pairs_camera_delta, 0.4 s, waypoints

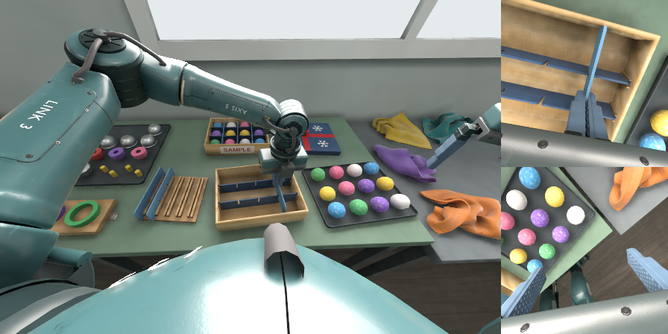R 428 12 322, 0 68 74, 88 35 -32, 110. L 79 46 487, 0 67 74, 99 -11 10, 2. Base. Head 8 48. Camera 460, 0 -67 -74

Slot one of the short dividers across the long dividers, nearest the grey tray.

R: position x=+0 y=+0 z=+1 | L: position x=+0 y=+19 z=+20 grip=-2 | base forward=+1 left=+0 turn_left=+0.0
